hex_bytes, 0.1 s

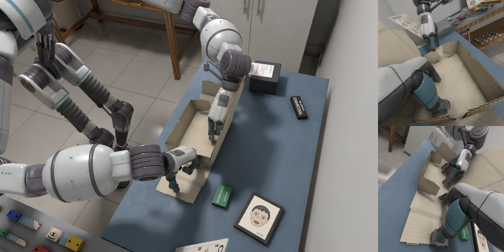R -77 848 473, 12 99 -10, 63 1 78, 59, tips 21 4 153, 21 112 155, 9 54 93. L 28 858 677, -11 99 4, 28 -1 96, 42, tips 23 -15 154, 21 -101 155, 9 -54 93. Base. Camera 881, -6 78 63, 100 8 0

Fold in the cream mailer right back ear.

8038987F77FA75C77F7F1800800800800800800800800800800800800800800800C608007F37F2800800800800800800800800800
